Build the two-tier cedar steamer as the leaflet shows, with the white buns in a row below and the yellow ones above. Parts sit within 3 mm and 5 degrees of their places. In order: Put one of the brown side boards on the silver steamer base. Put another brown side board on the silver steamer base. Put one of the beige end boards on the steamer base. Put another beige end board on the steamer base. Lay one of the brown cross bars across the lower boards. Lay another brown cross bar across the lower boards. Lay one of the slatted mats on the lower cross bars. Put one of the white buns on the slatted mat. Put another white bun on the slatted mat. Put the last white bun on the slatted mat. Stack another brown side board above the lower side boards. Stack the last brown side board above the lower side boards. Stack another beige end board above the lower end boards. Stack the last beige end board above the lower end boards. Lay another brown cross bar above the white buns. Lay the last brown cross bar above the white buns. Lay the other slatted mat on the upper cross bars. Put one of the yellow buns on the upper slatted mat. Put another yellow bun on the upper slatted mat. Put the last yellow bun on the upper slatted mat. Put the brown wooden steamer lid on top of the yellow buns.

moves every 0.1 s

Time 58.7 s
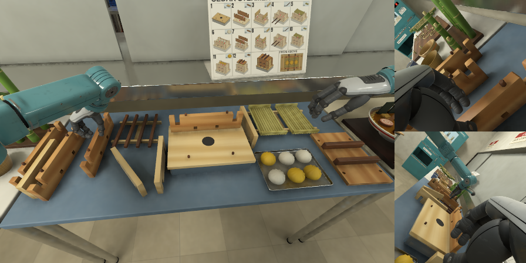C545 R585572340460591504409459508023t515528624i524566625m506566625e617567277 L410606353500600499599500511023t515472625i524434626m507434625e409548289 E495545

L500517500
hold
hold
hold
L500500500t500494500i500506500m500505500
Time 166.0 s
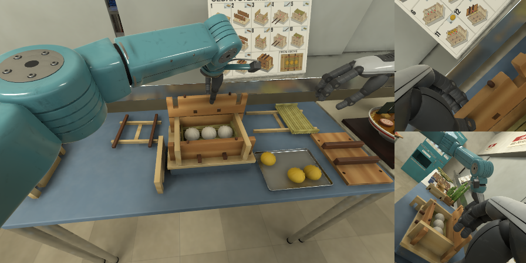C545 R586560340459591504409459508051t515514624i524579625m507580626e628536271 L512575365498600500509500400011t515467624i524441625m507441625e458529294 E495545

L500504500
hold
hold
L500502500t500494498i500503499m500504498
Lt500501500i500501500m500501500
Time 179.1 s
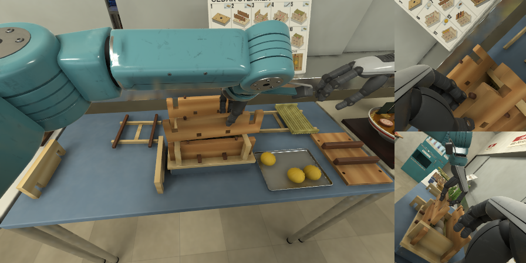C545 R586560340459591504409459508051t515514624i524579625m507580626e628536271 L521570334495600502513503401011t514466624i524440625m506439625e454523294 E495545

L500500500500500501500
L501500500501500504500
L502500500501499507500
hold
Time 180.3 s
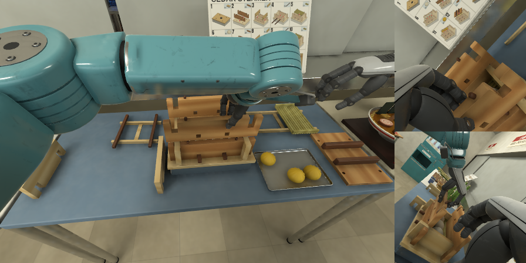C545 R586560340459591504409459508051t515514624i524579625m507580626e628536271 L521572334488599503514504401011t514466624i524440625m506439625e458524293 E495545

L500506500
L500505500t502487496i498506498
L500505500
L500505500
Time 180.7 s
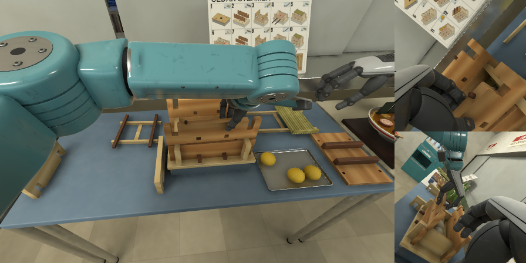C545 R586560340459591504409459508051t515514624i524579625m507580626e628536271 L521575334488599503514505401011t515466624i523440625m506439625e458525293 E495545

L500505499
L500500500
hold
hold
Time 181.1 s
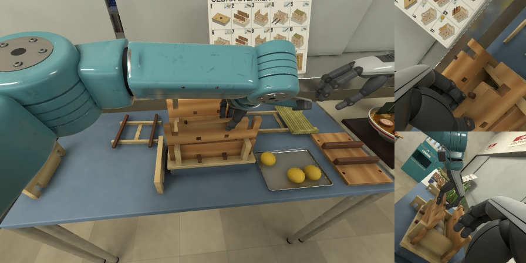C545 R586560340459591504409459508051t515514624i524579625m507580626e628536271 L521575334488599503514504401011t515466624i523440625m506440625e458525293 E495545

hold
hold
L500500500
hold
L500496499500501500500
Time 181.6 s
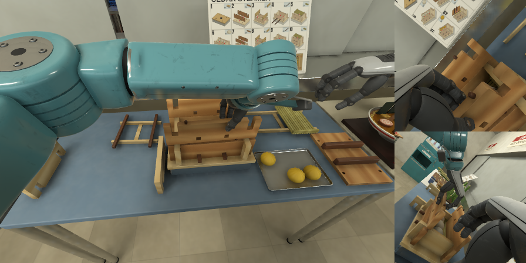C545 R586560340459591504409459508051t515514624i524579625m507580626e628536271 L521575334488599503514504401011t515466624i523440625m506440625e458525294 E495545

L501492499
L501489500500502500500
L501489500500502500500
L500493500
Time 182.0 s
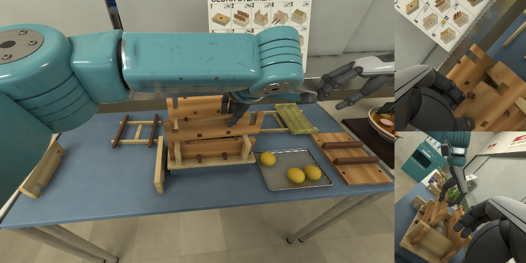C545 R586560340459591504409459508051t515514624i524579625m507580626e628536271 L522571334488599503511504401011t515466624i523440625m506440625e458523293 E495545

L500497500
hold
hold
hold
L500502500500500501500
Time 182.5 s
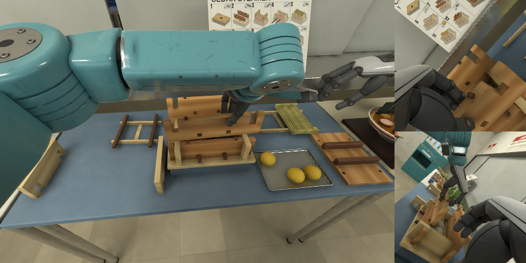C545 R586560340459591504409459508051t515514624i524579625m507580626e628536271 L522570334488599503511504401011t515466624i523440625m506440625e457523293 E495545

L501504500499501502500t500487496i500506498m500506498
L501505500
L501506500500501502500
L500506500500500502500
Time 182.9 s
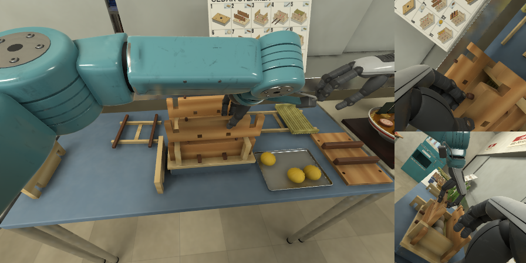C545 R586560340459591504409459508051t515514624i524579625m507580626e628536271 L522573334486599503510504401011t514466624i524440625m506439626e459524293 E495545

L500505500499500502500
L500505500
L500505500
L500505500
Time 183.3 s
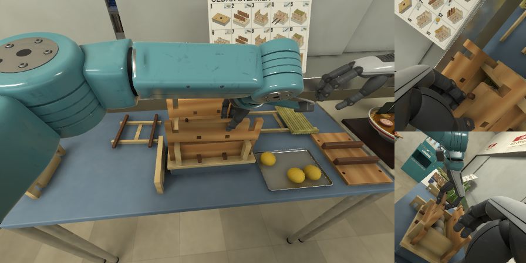C545 R586560340459591504409459508051t515514624i524579625m507580626e628536271 L522575334485599502510503401011t514466624i524440625m506439626e459525293 E495545

L500505500
L500500500
hold
Lt502488496m500507497
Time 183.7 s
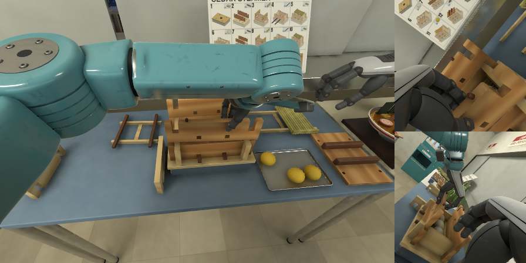C545 R586560340459591504409459508051t515514624i524579625m507580626e628536271 L522575334484599502510503401011t514466624i524440624m506439625e459525293 E495545

hold
hold
hold
L500499500
L500496500501499500500
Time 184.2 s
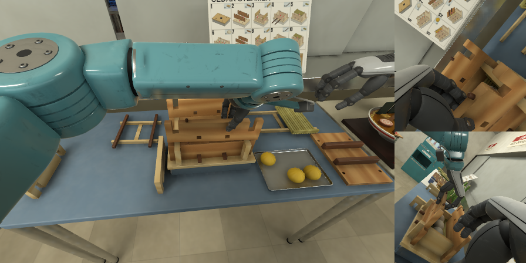C545 R586560340459591504409459508051t515514624i524579625m507580626e628536271 L522575334484599502510503401011t514466624i524440624m507439625e459525293 E495545

L500492500501498500500
L500489500501497500500
L500489501501496500500
L500493501
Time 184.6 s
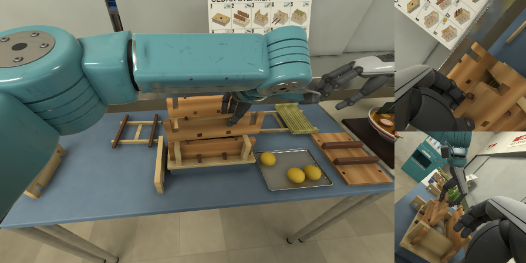C545 R586560340459591504409459508051t515514624i524579625m507580626e628536271 L522570334485599502514505401011t514466624i524440624m507439625e460524293 E495545

hold
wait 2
L500501500500500501500
L500503500500500502500
L500505500500500502500
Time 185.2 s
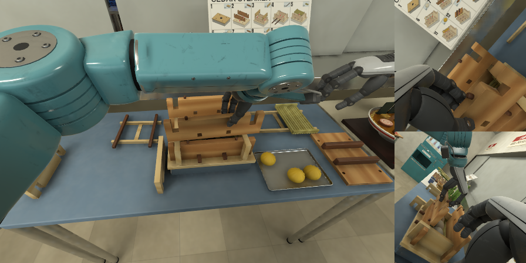C545 R586560340459591504409459508051t515514624i524579625m507580626e628536271 L522571334483599502514505401011t514466624i524440624m507439625e461524292 E495545

L500506500500500502500t502487496
L500506500500500502500
L500505500500501502500
L500505499
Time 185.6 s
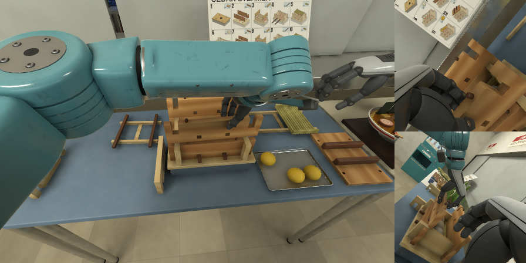C545 R586560340459591504409459508051t515514624i524579625m507580626e628536271 L522573334481598502514505401011t515466624i524440624m507439625e462525292 E495545

L500505499500500501500
L500505500
L501505500
L501506500
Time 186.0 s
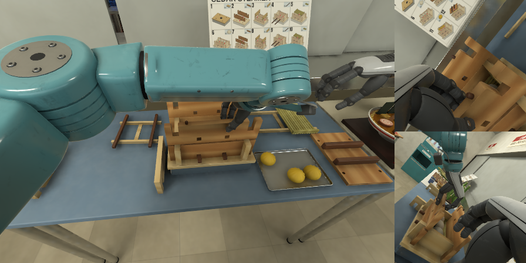C545 R586560340459591504409459508051t515514624i524579625m507580626e628536271 L522576334480598502514505401011t515466624i524440624m507439625e463526292 E495545

L500506500
L500504500
hold
hold
Rt500506500i500495500m500494500 L500502500t501494498i499503499m500504498
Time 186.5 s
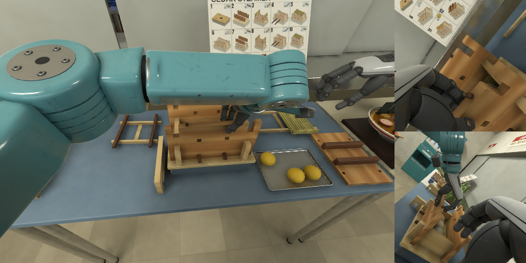C545 R586560340459591504409459508051t515514624i524579625m507580626e628536271 L522577334480598503514505401011t515466624i524440624m507439625e463527293 E495545

Rt500511500i500489500m500488500 L500503500t501500500i500501500m500501500
Rt500512500i500488500m500487500 Lt500501500i500499500m500499500
Rt500511500i500489500m500492500 Lt500501500i500498500m500498500
Rt500503500i500495500m500494499 Lt500502500i500497500m500497500
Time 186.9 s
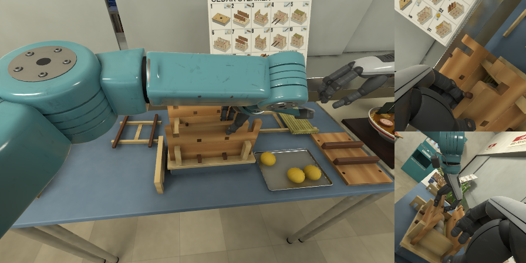C545 R586560340459591504409459508026t515526624i524567625m507567626e628536271 L522578334480598502514505401015t515468624i524439625m507438625e463527293 E495545

Rt500503500i500497500 L500498500t500502500i500497500m500497500
Ri499499500 L500487500t500503500m500497500
R497500500t501507498i499496499m500496499 L499473500t500503500
R484500498502500498500t500501500i500499500m499500500 L497459500500502500500i500499501e496477496
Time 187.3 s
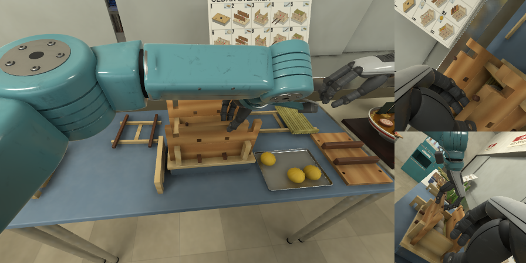C545 R585560340459591504409459508019t515530624i524563625m507563625e628536271 L522572334480598503514505401021t515471624i524436625m507435625e463525292 E495545

R468500496504499496500t500505499i500498500m500498500 L491452499501504499500e486470496
R452499494506499495500t499498501i500502501m500502501e501499498 L476459497502511497500i500499500e460471500
R440498493507499494500e500496500 L460473495504519496500e433481504
R435500492508499494500e496494506 L450489494505524496500i500499500e417497501
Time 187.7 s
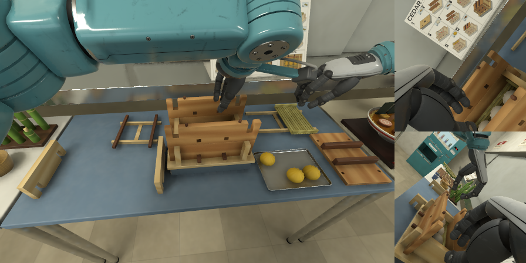C545 R570561339465593509407464504017t515531624i524563625m506563625e628536270 L515557334483598507502508400022t515472624i524435625m507434625e446514292 E495545

R435500492508499493500t500499500e493493512 L447500494505526495500e413511495
R435499492508499494500e488490518 L447504494504526495500e411517487
R435500492508499494500e483489524 L446505493504526495500
R435500492508499494500e478484527 L446505494504526494500
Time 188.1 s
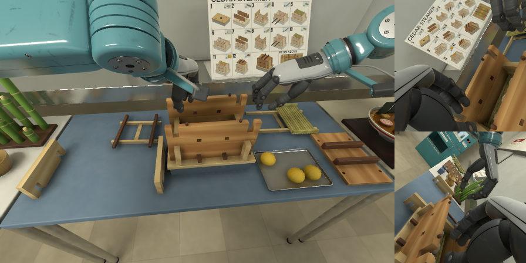C545 R543560335474594520404474499019t515530624i524564626m506564625e623531277 L493556331495598520466517408023t515472624i524434625m507434625e410520286 E495545

R435500493508499494500e472480530 L446506494503526493500
R435499492509499494500e466477531 L446505494502526493500
R435500492509499494500e460476531 L446506495502526493500
R436500493508498494500e454473529 L447505497501525493500
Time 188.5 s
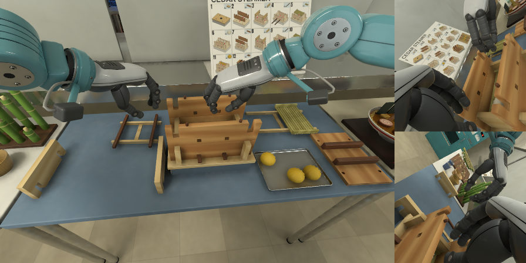C545 R512560332484593533401485494019t515530624i524564626m506564625e609522290 L468558328515596523433527431023t515472624i524434625m507434625e382532266 E495545

R438501493508499494500e449471525 L447505498501525493500
R438500493509499494500e442472521 L447504498501525492500e482526470
R436501493509499494500e437475517 L448504497501525492500e490524481
R439506493508499495500e436482513 L456505497501522493500e496516491
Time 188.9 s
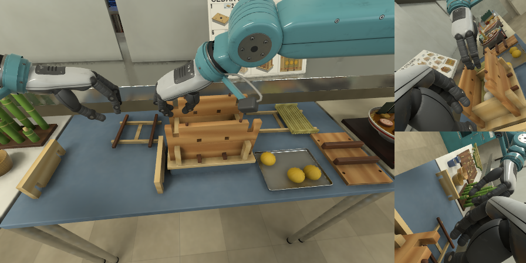C545 R486560328491590543401495491019t515530624i524564626m506564625e584510299 L447559326532593517416536460023t515472624i524434625m507434625e373541252 E495545

R445513494508499495500e439489509 L468503498501516495500
R465527497e458502508 L483502499500509497500
R486541500502500499500e480515509
R498548502e493525511
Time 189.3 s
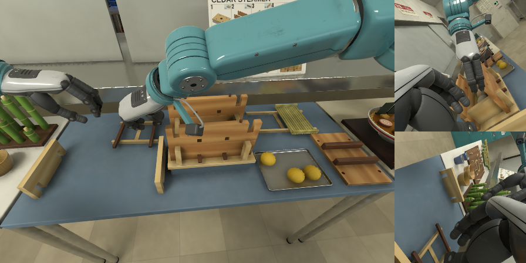C545 R470571327495587549401500489019t515530624i524564626m506564625e566510303 L438561325540591513413542474023t515472624i524434625m507434625e373544251 E495545

R501549501
R500547500
R500546500
R500539500
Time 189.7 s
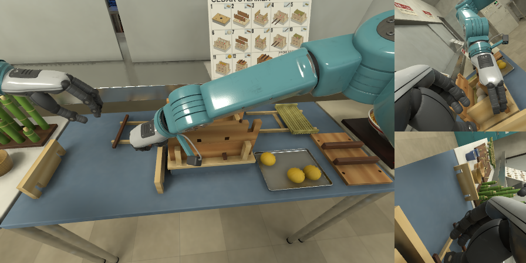C545 R470591327495587549401500490019t515530624i524564626m506564625e564524308 L438560325539591512413541473023t515472624i524434625m507434625e373544251 E495545

R500529500
R500515500
hold
hold
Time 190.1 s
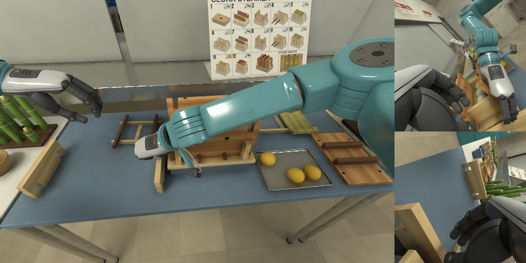C545 R470599327495587549401500490019t515530624i524564626m506564625e564531309 L438561325539591512413541473023t515472624i524434625m507434625e373544251 E495545

R500500500
R500501500
R500505500
R501510500
R501512500e499507501
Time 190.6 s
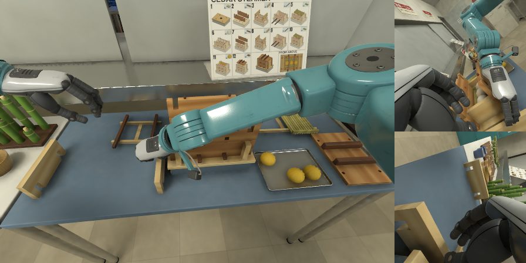C545 R470602327495587549401500490019t515530624i524564626m506564625e564532309 L438561325539591512413541473023t515472624i524434625m507434625e373544251 E495545

R500511500e498506501
R499510500e498508501
R499510500e498509500
R499510500e498508500
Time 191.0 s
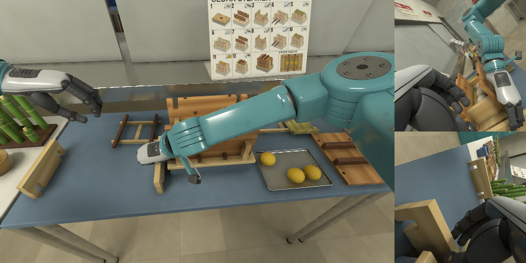C545 R470606327495587549401500490019t515530624i524564626m506564625e563536309 L438561325539591512413541473023t515472624i524434625m507434625e373544251 E495545

R499509500e498507500 L500500500
R500506500e499505501
Re500502500
R500500500
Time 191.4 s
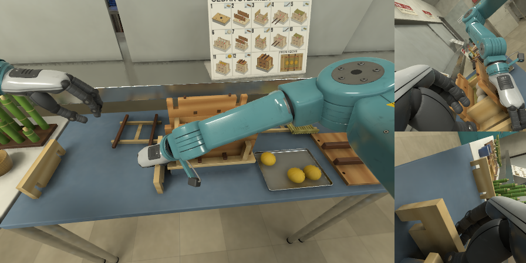C545 R470608327495587549401500490019t515530624i524564626m506564625e563538309 L438560325539591512413541473023t515472624i524434625m507434625e373544251 E495545

hold
Rt500502500i500497500m500497500
Rt500505500i500494500m500495500
Ri500494500m500495500
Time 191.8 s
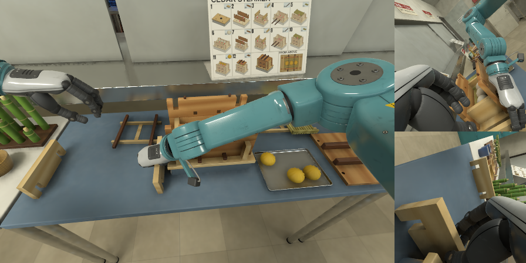C545 R470609327495587549401500490014t515532625i524560626m506561626e563538309 L438561325539591512413541473023t515472624i524434625m507434625e373544252 E495545

Rt500502500i500493500m500494500
Rt500503499i500498499m500498499
Rt501509497i499496498m500497498
Rt502515495i499495497m500496497
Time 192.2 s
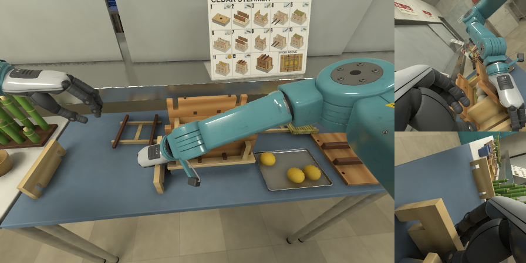C545 R470609327495587549401500490012t515532624i524559626m507560625e563538309 L438561325539591512413541473023t515472624i524434625m507434625e373544252 E495545

hold
R500498500t501514496i499493498m499494498
R500487500t501513496
R500474500
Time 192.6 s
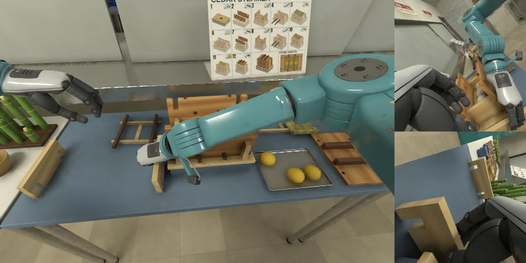C545 R470605327495587550401500489011t515533624i524559626m506560626e563536309 L438561325539591512413541473023t515472624i524434625m507434625e373544251 E495545

R500459500m500493497
R500450500e504460494
R500446500e503457491
R500445500e503458488 Le500501500
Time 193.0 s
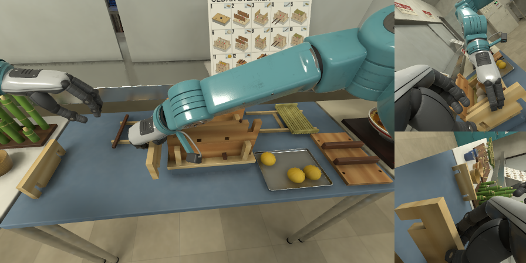C545 R470584327495587550401500489011t515533624i524559626m507560626e565521307 L438560325539591512413541473023t515472624i524434625m507434625e373544251 E495545

R500445499e505462487
R500445500e505468487
R503445502e508473487
R509446503e512479488
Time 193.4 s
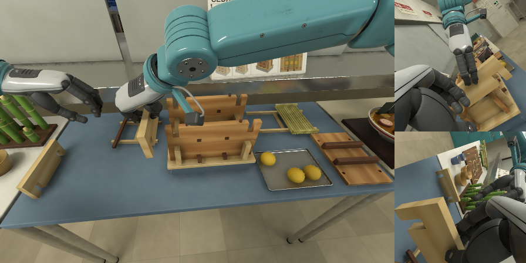C545 R471560327495587550401500489011t515533624i524559626m507560626e567506301 L438560325539591512413541473023t515472624i524434625m507434625e373544251 E495545

R524455507500500501500e526488490
R541467513e541498491
R554482517500499501500e549509492
R560494519e553516490
